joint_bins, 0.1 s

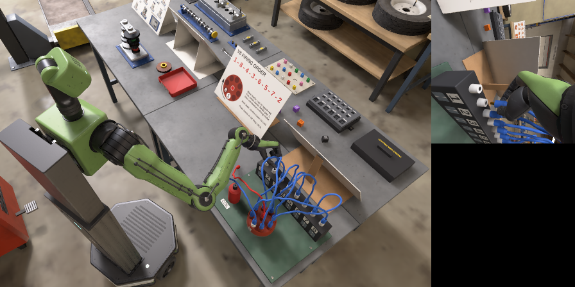R joints 12 52 100 -84 6, 477 -586 995, -23 -69 -68, 94 -34 4, 1, tips 15 36 124, 16 60 125, 7 45 62, -10 44 56. Torso joints 718. Base. Camera -247 -767 2113, 48 33 -81, 56 -83 0

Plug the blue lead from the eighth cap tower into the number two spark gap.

128 128 128 128 128 1 128 128 128 128 128 128 128 128 128 128 128 128 128 128 128 128
